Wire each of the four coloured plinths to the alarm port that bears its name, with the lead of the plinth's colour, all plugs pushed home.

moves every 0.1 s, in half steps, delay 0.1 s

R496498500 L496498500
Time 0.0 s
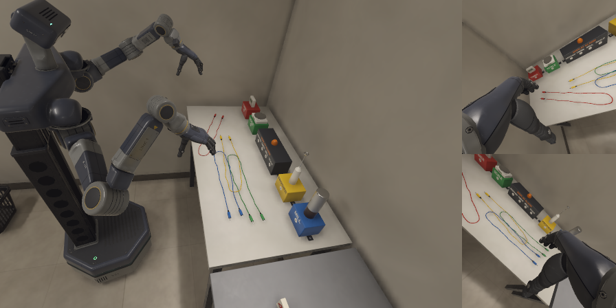C542 R484642406500600500591500541096t515488623i521606624m504606625r487607622l472604602e427641346 L462620529500600500409500459096t515512623i521394624m504394625r487393622l472396602e382610556

Lm500502500
Li498500500m500519499r500511501l500502501
Li496500500m500544485r500542494l502524507
Li495500500m501555462r502563467l506554496
Lm502541456r503551448l507561468
Li498500500m502518469r502524457l504537454
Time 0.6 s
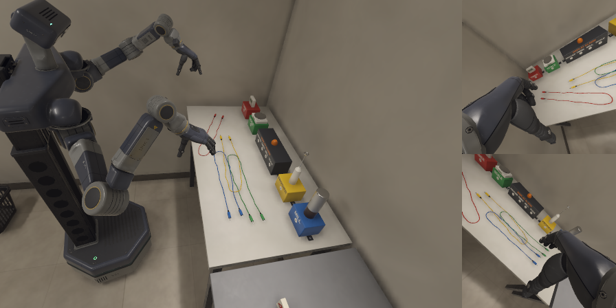C542 R483642406499600500591501541096t515488623i521606624m504606625r487607622l472604602e427641346 L462620529500600500409500459076t515512623i517395624m505447599r488449603l476437606e382610556

Lm501504487l502511463
Lm500501494r500500495l500500484
Lm500500495r500499495l501500495
Rm500498500 Lr500500498
Ri498500500m500481499r500489501l500498501 Lr500500498
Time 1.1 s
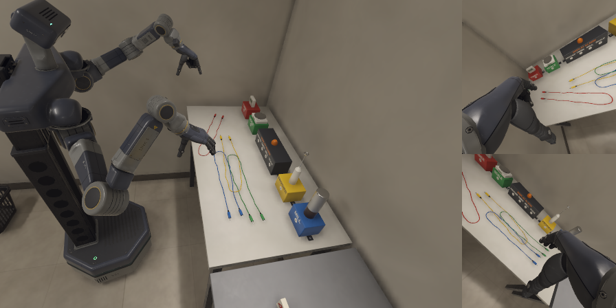C542 R483642406500600500591501541096t515488623i521606624m504606625r487607622l472604602e427641346 L462620529500600500409500459072t515512623i515395624m506456576r490460569l479461561e382610556

Ri496500500m500456485r500458494l502476507 Lr500500498
Ri495500500m502445462r502437467l506446496 Lr500500498
Rm502459456r503449447l507439468 Lr500499499
Ri498500500m502482469r502476457l505461455
Rl501489465
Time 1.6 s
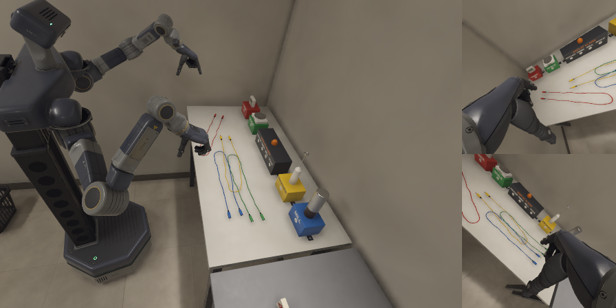C542 R483642406499600500591501541072t515488623i516604624m506545585r490540580l478541587e427641346 L462620529500600500409500459072t515512623i515395624m506456574r490460567l479461560e382610556

Rm500499494l500501484
Rm500500495r500500498l500501494
Rr500501496l501500497 Le508510497
Rr500501496 Le516524495
Rr500500498 Le520530493
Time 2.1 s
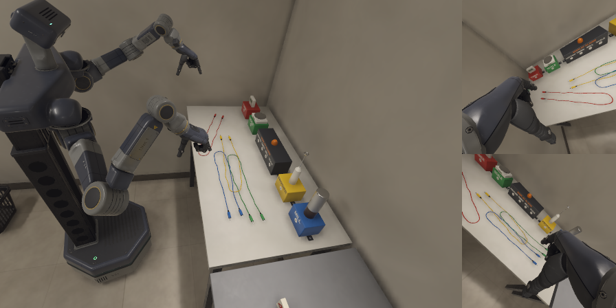C542 R483642406500600500591500541072t515488623i516605624m506544574r490539568l479539560e427641346 L462620529500600500409500459072t515512623i515394624m506456574r490460567l479461560e383611556

Rr500501499
hold
hold
Rr500500499
B503496498
L498500502 B508490495
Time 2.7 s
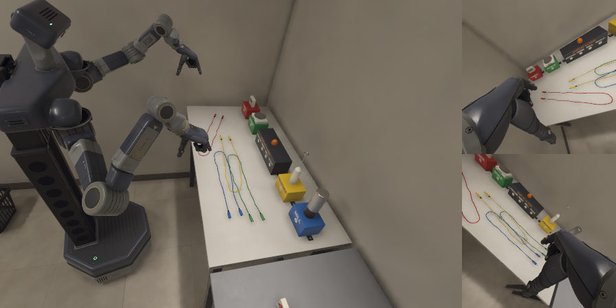C542 R483642406500600500591500541072t515488623i516605624m506544574r490540566l479539560e427641346 L462620529500600500409500459072t515512623i515394624m506456574r490460567l479461560e385615555

B514483491
B520476487
B526469483
B530464481
B533459478
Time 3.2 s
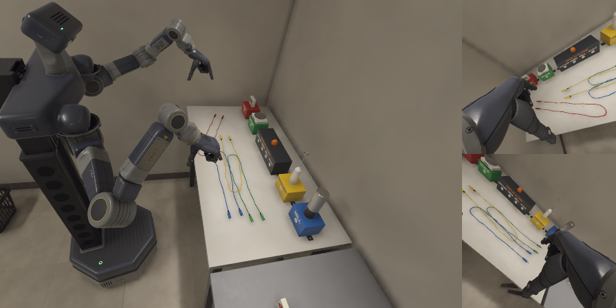C542 R496642393500600500593500537072t515488623i516605624m506544574r490540566l479539560e435641337 L481621516500600500407499463072t515512623i515394624m506456574r490460567l479461560e402615547

B536455476
B539451474
B540449473
R500500498 B541448472
B542448472
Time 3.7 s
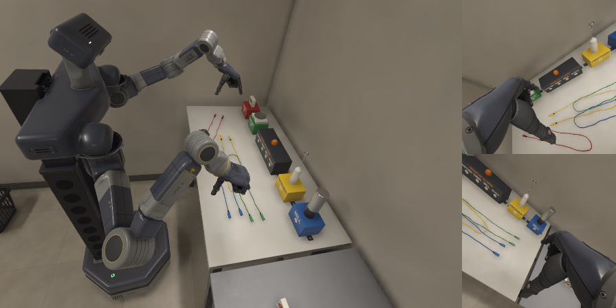C542 R517642365500600500596501528072t515488623i516605624m506544574r490540566l479539560e453641313 L513621489500600500404500472072t515512623i515394624m506456574r490460567l479461560e441615525

B542448472
B541449473
B539452474
B536456476
B532460479
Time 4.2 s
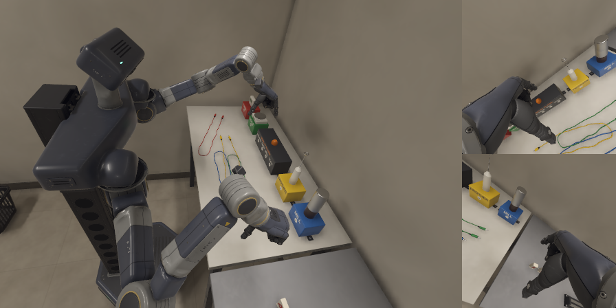C542 R542642325499600500599501517072t515488623i516605624m506544574r490540566l479539560e471641284 L552621449499600500401499483072t515512623i515394624m506456574r490460567l479461560e481614496

B528465481
B523471484
B519477488
B513484492
B507491495
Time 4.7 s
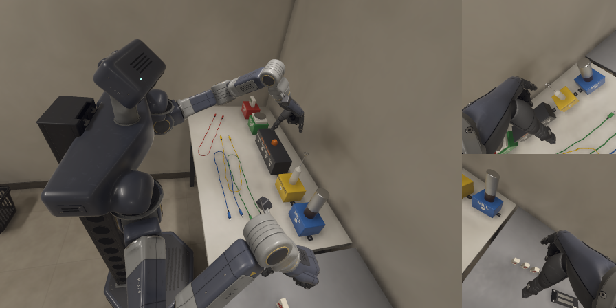C542 R553642303499600500599501511072t515488623i516605624m506544574r490540566l479539560e480641264 L571620426499600500401499489072t515512623i515394624m506456574r490460567l479461560e504615476

hold
hold
hold
hold
hold
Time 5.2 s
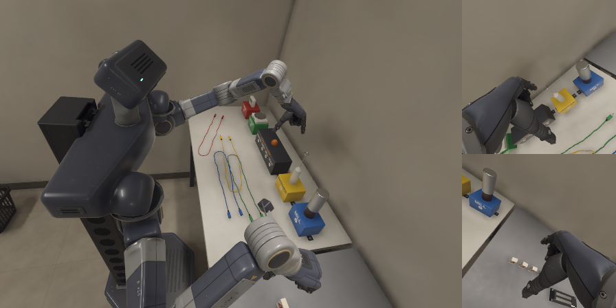C542 R553642302500600500599500511072t515488623i516605624m506544574r490540566l479539560e481641262 L571620425500600500401500489072t515512623i515394624m506456574r490460567l479461560e507615473

hold
hold
hold
hold
hold
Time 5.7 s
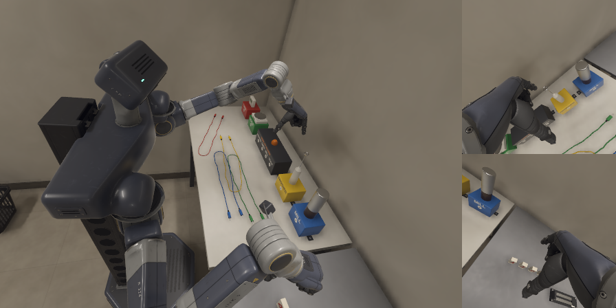C542 R554642301499600500599501511072t515488623i516605624m506544574r490540566l479539560e481641262 L572621424499600500401499490072t515512623i515394624m506456574r490460567l479461560e507615473

L494512496t500494502i500506502
L491530491498500500500t500488501i500511501
L487550485494498500500i500512501
L481568479490494503500t500489499i500511496
L476586476486492503500t500491495i500512489e499560516
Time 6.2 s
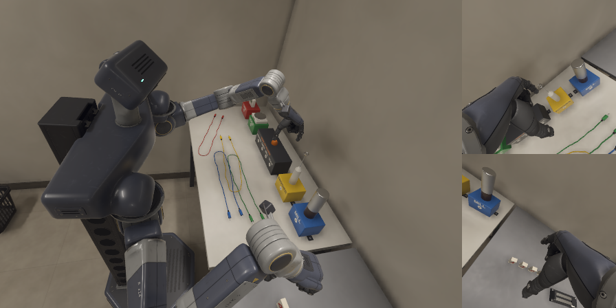C542 R554642301499600500599501511072t515488623i516605624m506544574r490540566l479539560e481641262 L570629421499600497401499488054t515501624i516407625m506456574r490460567l479461560e508619474

L476598472484492503500t500489489i500513483
L474602470484492503500t501489484i501511487
L474602468484492503500t501490487i501510493
L474600468484490503500t501488492i501510498e488576505
L472600470484490503500t501490497i501506499e482570507
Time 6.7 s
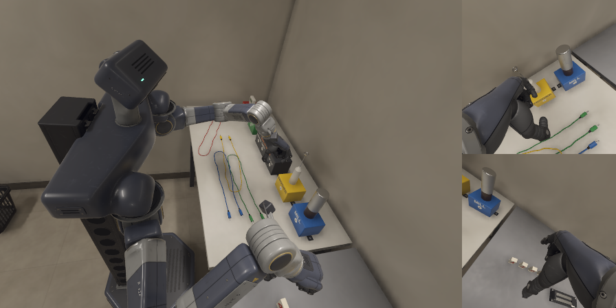C542 R554642301499600500599501511072t515488623i516605624m506544574r490540566l479539560e481641262 L564657412497598482402494481027t517483608i516427608m506456574r490460567l479461560e507639478

L472602470484490501500t501490499i501505500e478574503
L474602468484490501500t499500499i500502499r500500499l500500499e474578500
L474602468484492501500t500495498i502510496m500500498r500500497l500500498e470578496
L472600468484490501500t500501500i500502500m500500501r500500499l500500499e466576494
L472598466484490501500t501498500m500500501e463574490
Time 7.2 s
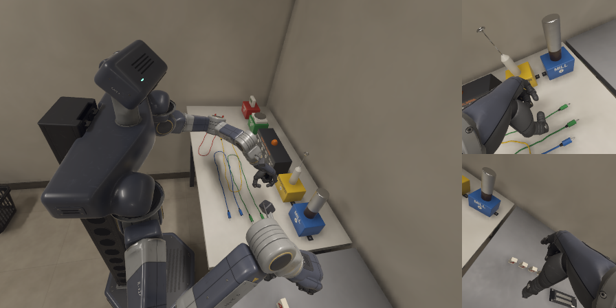C542 R554642301499600500599501511072t515488623i516605624m506544574r490540566l479539560e481641262 L557685402498595467404489473012t517473605i518437606m506456573r490460565l479461559e500660478

L471596464484490501500t500498500i500501501m500500501e461570487
L472584466486492501500t501489496i502510495m500500497r500500498l500500498e463560486
L474568470490494499500t500500501i500499501m500501500r500500501l500500501e471546486
L478548473494496498500i499495502m500500501
L483530479498498500500
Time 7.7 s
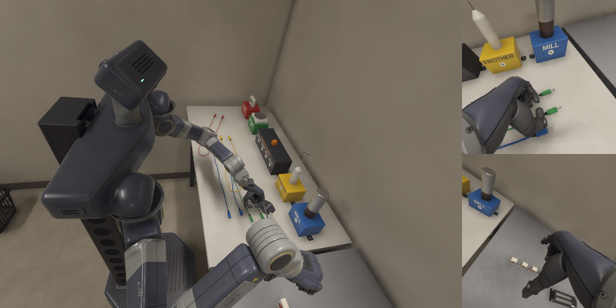C542 R554642301499600500599501511072t515488623i516605624m506544574r490540566l479539560e481641262 L550708392501590456407485467005t518469605i519439606m506457573r490460565l479461559e490678475

L489514489
hold
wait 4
L496498502
hold
L496498502
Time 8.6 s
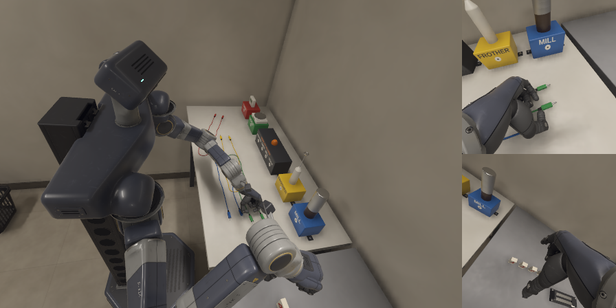C542 R554642301499600500599501511072t515488623i516605624m506544574r490540566l479539560e481641262 L548711390501590456407485467012t517472607i518434608m506457574r490460566l478461560e489680473

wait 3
L500502500
L502506496
L500508496
L500508496
L502508496
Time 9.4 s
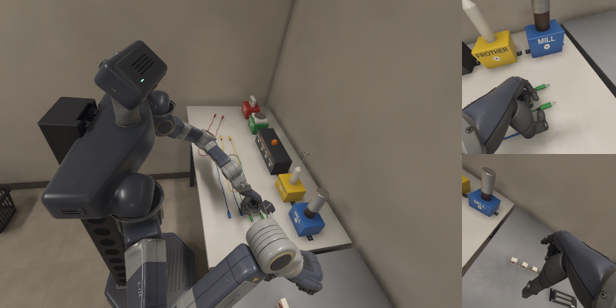C542 R554642301499600500599501511072t515488623i516605624m506544574r490540566l479539560e481641262 L548712389501590456407484467012t517472607i518434608m506457574r490460566l478461560e489681472

L502508496
L502508496
L500508496
L500508496
L502508496
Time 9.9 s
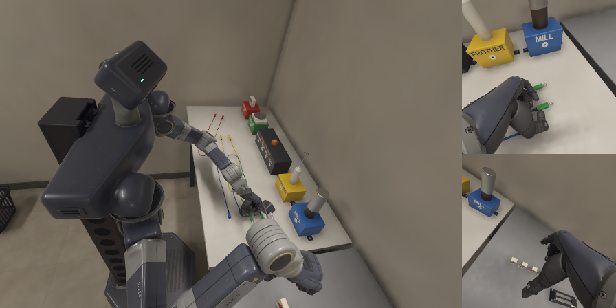C542 R554642301499600500599501511072t515488623i516605624m506544574r490540566l479539560e481641262 L549715387501590456407485467012t517472607i518434608m506457574r490460566l478461560e489682471

L502508496
L500508498498500500500
L498510500
L498510502
L498510502
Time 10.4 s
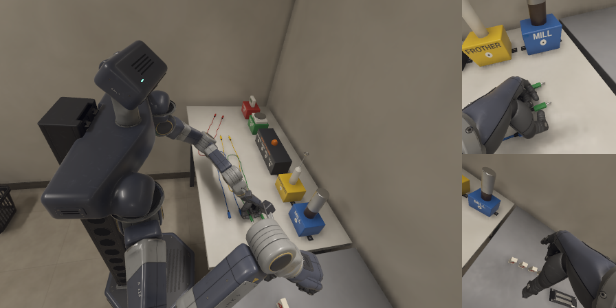C542 R554642301499600500599501511072t515488623i516605624m506544574r490540566l479539560e481641262 L550717386501589455407484467012t517472607i518434608m506457574r490460566l478461560e489683470

L498510502
L498498502
hold
L498498500
hold
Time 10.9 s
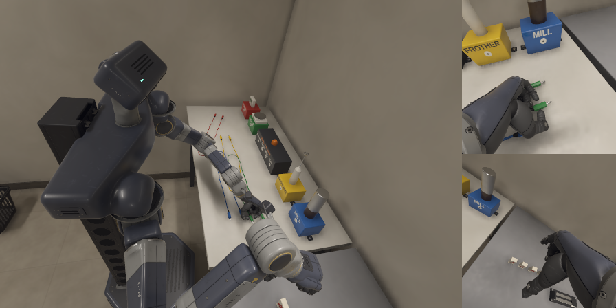C542 R554642301500600500599500511072t515488623i516605624m506544574r490540566l479539560e481641262 L550718386501589455407484467012t517472607i518434608m506457574r490460566l478461560e488683470

hold
hold
hold
L498500500t500495500i500505500
hold
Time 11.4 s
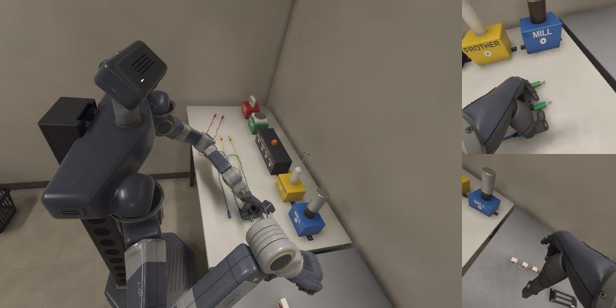C542 R554642301499600500599501511072t515488623i516605624m506544574r490540566l479539560e481641262 L550718386501589455407484467012t517472607i518434608m506457574r490460566l478461560e488683469

L498500498i500505500
Lt500498500i501505500
Li501505500
L500500500t500498500i501505500
Lt500497500i500505500
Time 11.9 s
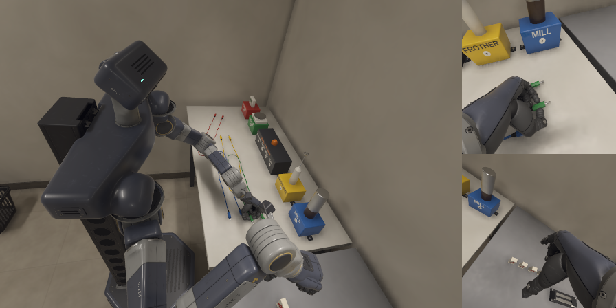C542 R554642301499600500599501511072t515488623i516605624m506544574r490540566l479539560e481641262 L550718385501589455407484467003t517467607i519441608m506457574r490460566l478461560e489683469

L498500498t500498498i500502498
L498500498t501493495i501507495m500500497r500500497l501500498
Lt502488492i503511492l501500497
Lt502488493i503512492m500500497r500500497
L498496502t501487494i501514492m500500497r500500497l501500497
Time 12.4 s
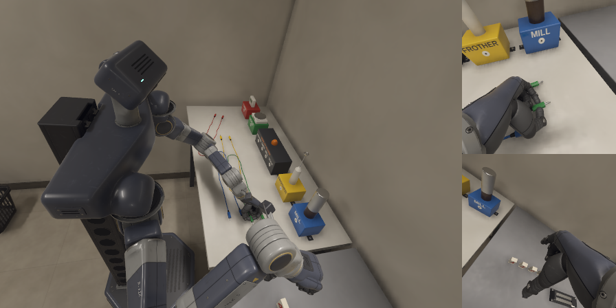C542 R554642301499600500599501511072t515488623i516605624m506544574r490540566l479539560e481641262 L550719385501589455407484467001t518466606i519443608m506456573r490460565l479461559e489683468

L498484502t501491496i499511495m500500497r500500497
L498472504t500495498i501507497m500500497r500500497l500500498
L497464510500496500500m500500497r500500497l500500498
L497458516500492502500m500500497l500500498
L500460530498484506500t501494497m500500497r500499497l500499498e511486507
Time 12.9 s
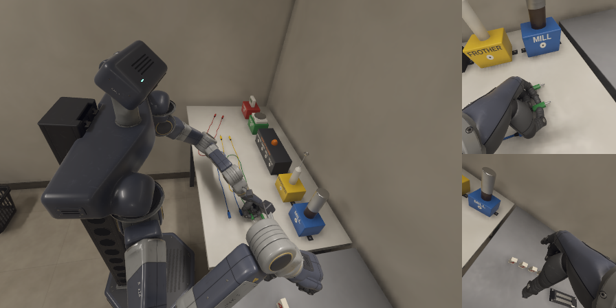C542 R554642301499600500599501511072t515488623i516605624m506544574r490540566l479539560e481641262 L550714386501589455407484466001t518466606i519444608m506456568r490460560l479461554e490682469

L501466544497474508500e503488512
L502472562497466508500m500499497l500499498e493496515
L503478574495460510500e487502515
L506482584493454511500r500499499l500499499e481506517
L506486592491450511500e475508518
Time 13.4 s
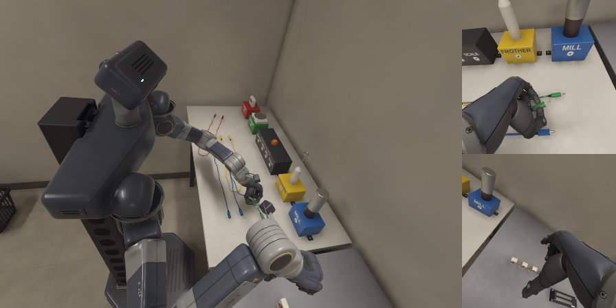C542 R554642301499600500599501511072t515488623i516605624m506544574r490540566l479539560e481641262 L551705397506588454419477447001t518466606i518444608m506456564r490459557l478460552e489681472

L507492596491448513500r499499499e473510518
L505496598489448511500r499499499l500499500e473510516
L507496598489448509500r499498499e471510516
L507496598489448509500t500495498e473510514
L507498598486448507500e475508512
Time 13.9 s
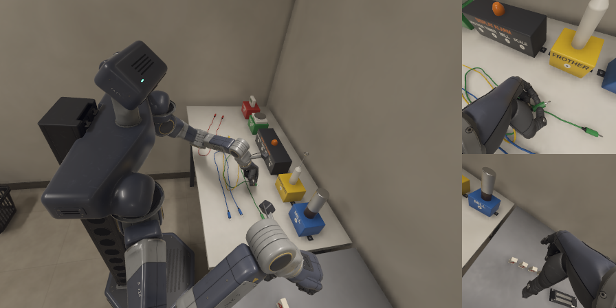C542 R554642301499600500599501511072t515488623i516605624m506544574r490540566l479539560e481641262 L553703423521585451456464418001t518466606i518444608m506455563r490458556l478458551e481683477

L509500596486448505500e477508510
L512502593486450503500e482506507
L514506587486452501500e486504505
L515510575488458501500
L518512559492466499500
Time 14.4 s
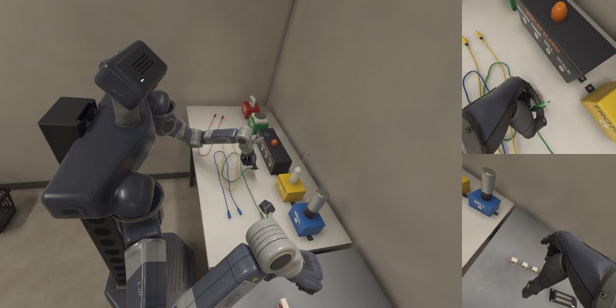C542 R554642301499600500599501511072t515488623i516605624m506544574r490540566l479539560e481641262 L558703451542579455504449414001t518466606i518444608m506455563r489457556l478458551e475686479

L521516545494476498500
L524520532496484500500
L525522520498492500500
L525522508
L514512503
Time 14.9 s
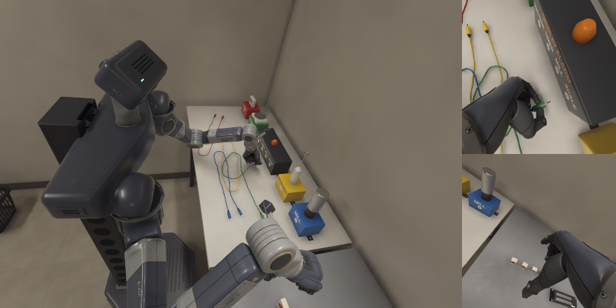C542 R554642301500600500599500511072t515488623i516605624m506544574r490540566l479539560e481641262 L564708463550577460522444420001t518466606i518444608m506455563r489457556l478458551e476686479

hold
L498498500
hold
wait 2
Li502507495
L498500498
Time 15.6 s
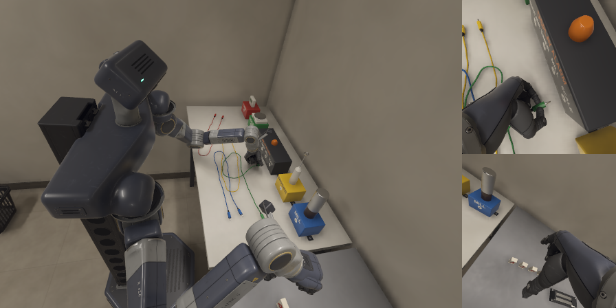C542 R554642301499600500599500511072t515488623i516605624m506544574r490540566l479539560e481641262 L567710464551577461522444420001t518466606i518444608m506455563r489457556l478458551e477686478

hold
hold
hold
L511498507502506494500
L525500512501514492500e503492510
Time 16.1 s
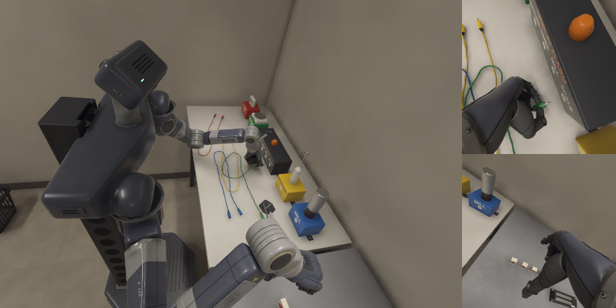C542 R554642301499600500599501511072t515488623i516605624m506544574r490540566l479539560e481641262 L567710463551577461522444420001t518466606i520444608m506455563r489457556l478458551e477686478

L527500510502510494500e509486509
L520498507
L514498503
L508498503
L506498504
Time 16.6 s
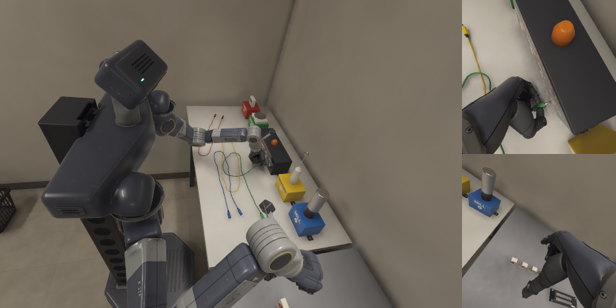C542 R554642301499600500599501511072t515488623i516605624m506544574r490540566l479539560e481641262 L573710465551575458514445418001t518466606i520444608m506455563r489457556l478458551e478683479

L504498502
L502498502
L502498502t501493497i501508494
Lt501492497i501510494
L502498502t501490496i501511493
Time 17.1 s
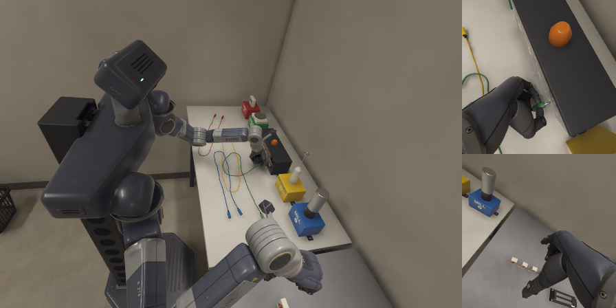C542 R554642301500600500599500511072t515488623i516605624m506544574r490540566l479539560e481641262 L574710465551575458514445418001t517466606i520444608m506455563r489457556l478458551e479683479

Lt502489495i502512492
Lt502488494i502513491
Lt502487494i503514491
hold
L496500500
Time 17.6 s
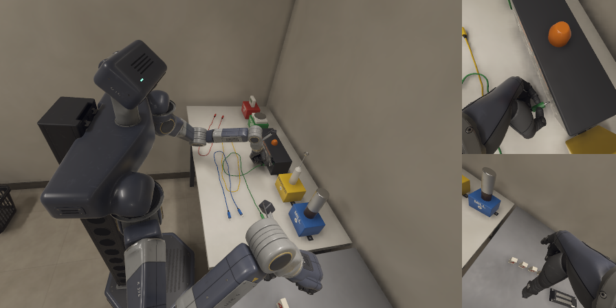C542 R554642301500600500599500511072t515488623i516605624m506544574r490540566l479539560e481641262 L574710465551575458514445418001t517466606i519444608m506455563r489457556l478458551e480683479

L488500499
L486500499t502490495i502512492
Lt501494498i501508495m500499499
L496498500t501495498i501507495
hold
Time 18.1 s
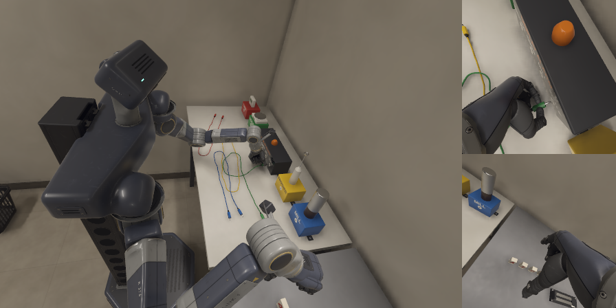C542 R554642301499600500599501511072t515488623i516605624m506544574r490540566l479539560e481641262 L573710465552575458514445418001t518466606i520444608m506455563r489457556l478458551e478684479

hold
Lm500500501
L498500502
L502504502
L504506502
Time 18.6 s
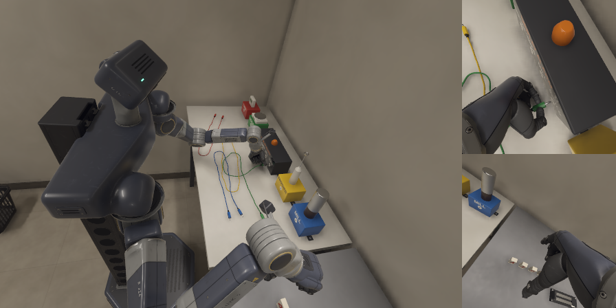C542 R554642301499600500599501511072t515488623i516605624m506544574r490540566l479539560e481641262 L573710465551575458514445418002t518466607i520444608m506454562r489457556l478458551e478684479

L506502502
L506498502
hold
L500498502
L502498502
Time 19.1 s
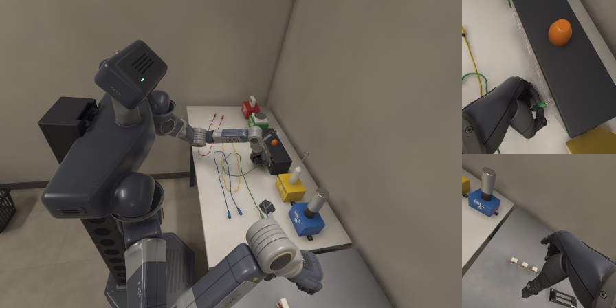C542 R554642301499600500599501511072t515488623i516605624m506544574r490540566l479539560e481641262 L574711465551575458514445418002t518466607i520444608m506454563r489457556l478458551e479683479

hold
hold
Lt501493497i501508494
Lt501492496i501510493
Lt501491496
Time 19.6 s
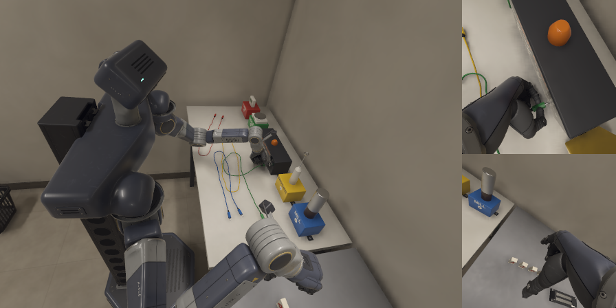C542 R554642301500600500599500511072t515488623i516605624m506544574r490540566l479539560e481641262 L575711465551575458514445418002t518466607i520444608m506454563r489457556l478458551e480683479

Lt501490496i502511493
L500496502t501492497i502510494
L500494504t501495498i501507495
L500494504t501493497i501509494
L502494502t501491496i502510493
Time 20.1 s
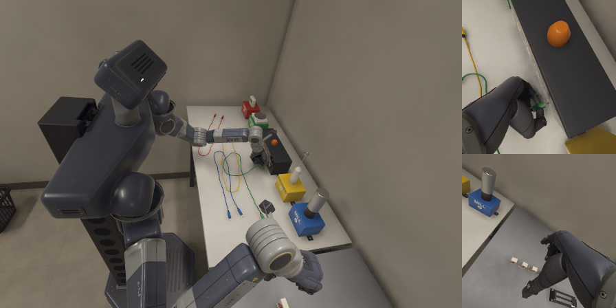C542 R554642301500600500599500511072t515488623i516605624m506544574r490540566l479539560e481641262 L575710466551575458514445418002t517466607i519444608m506454563r489457556l478458551e480683479

L504496502t502490495i503511492
L504498502t502488495i503513492
Lt502487494i503514491
hold
Li503514490
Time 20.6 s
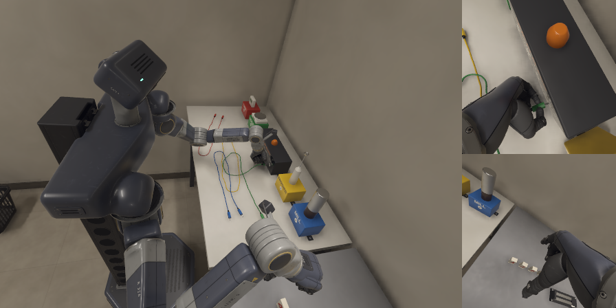C542 R554642301500600500599500511072t515488623i516605624m506544574r490540566l479539560e481641262 L575710466551575458514445418002t517466607i519444608m506454563r489457556l478458551e480682479

hold
Lt503484491i504517487
Lt504478486i505522482
Lt504477485i505522481
L504498502t505476485i506523481
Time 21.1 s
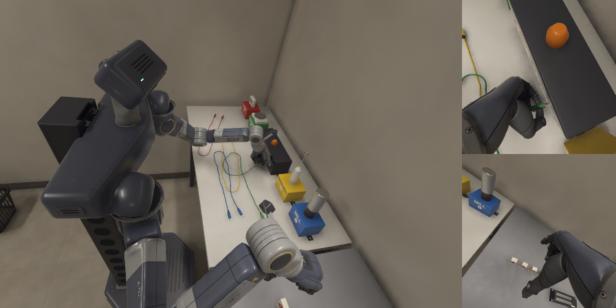C542 R554642301499600500599501511072t515488623i516605624m506544574r490540566l479539560e481641262 L575710466551575458514445418001t517466606i519444608m506454563r489457556l478458551e480682479

L508496503
L514494503
L514494501
L518492501
L522490501
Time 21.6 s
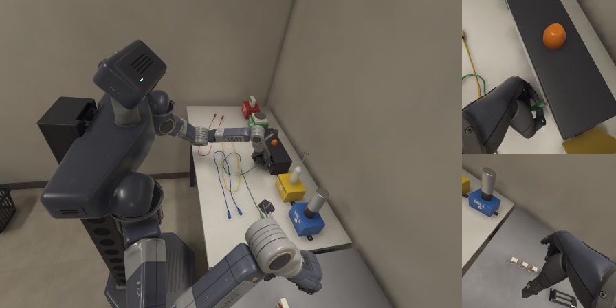C542 R554642301500600500599500511072t515488623i516605624m506544574r490540566l479539560e481641262 L576710466551575458515445418001t517465607i518443608m506454563r489457556l478458551e482681479

L522490499i506524479
L520490499t505476484i506524481
L514490501
L516490503
hold
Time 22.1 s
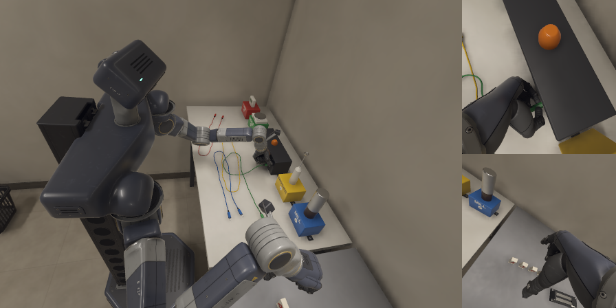C542 R554642301500600500599500511072t515488623i516605624m506544574r490540566l479539560e481641262 L579710466551576458516445418000t515464606i518443609m506454563r489457556l478458551e484680478

hold
hold
L518494505
L520496507
hold
hold
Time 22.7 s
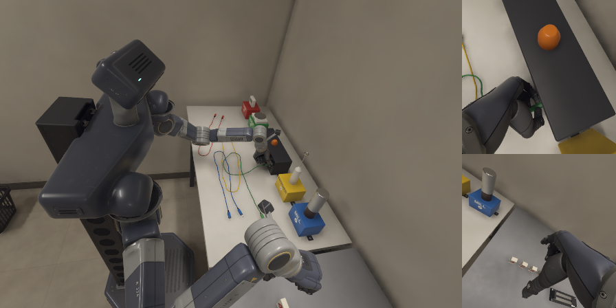C542 R553642301500600500599500511072t515488623i516605624m506544574r490540566l479539560e481641262 L579710466551575458516444418000t514464606i518443610m506454563r489457556l478458551e484680478

hold
L508496505t503488493i503514491
L498498502t501500500i500501500e493500509
L496498502t500502500i500499500
L498496500t500503500i500497500
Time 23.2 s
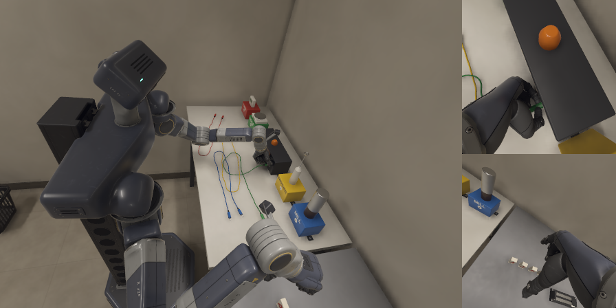C542 R554642301499600500599501511072t515488623i516605624m506544574r490540566l479539560e481641262 L579710466552575459515445418001t514465606i518442610m506454563r489457556l478458551e483680479

L496496498t500504501i500496500
L494492498t501507501i499490499m500501503r500501502l500501501
L488482499t502505501i499491498m500501506r501504504l501502505
L480474495t502503499i499495498r500501505l500501503
L473468492500502500500t502500499i500500499m500500506r500501503l501502505
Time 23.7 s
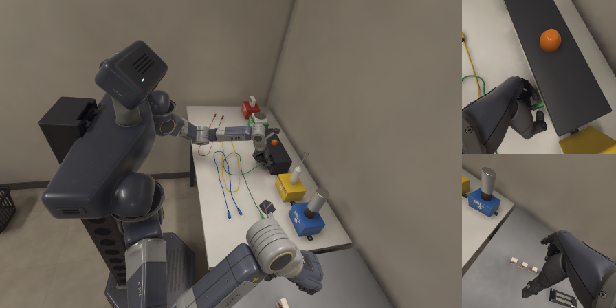C542 R554642301499600500599501511072t515488623i516605624m506544574r490540566l479539560e481641262 L577707466552575458514445418013t515472607i517432608m506456567r490459559l478460554e483680480

L471468486502504500500i500502500m500501505r500499504l501501504
L474472474504512502500t501500500m500501505
L479478461508520501500r500499503
L482482449512530501500r500500502l500500502
L482488439516538501500e510490503
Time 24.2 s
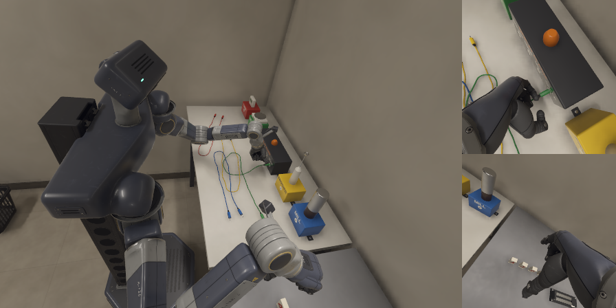C542 R554642301499600500599501511072t515488623i516605624m506544574r490540566l479539560e481641262 L571700458546577456505449414012t517472606i517434608m506457574r490458564l479461558e482680480

L483492427520544499500r500501501e512490501
L484496417522550497500r500501501e514492495
L488502413522552495500e515494491
L490504412520552493500e515496491
L490506412519552491500e515496491
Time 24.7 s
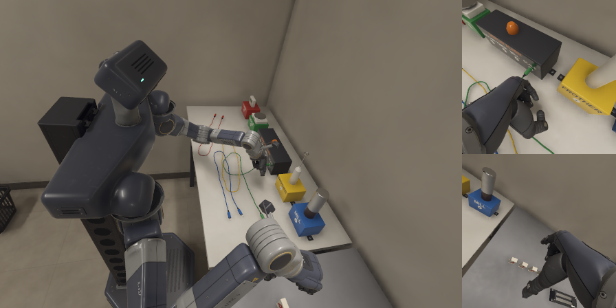C542 R554642301500600500599500511072t515488623i516605624m506544574r490540566l479539560e481641262 L567699439530585456468465412012t517472606i517434608m506457574r490460566l478461560e485678480

L490508412519552489500e515496489
L488510411517552487500e513498489
L488514413515552485500e511498489
L488516417513550483500e509500491
L491516420511548483500e507502489
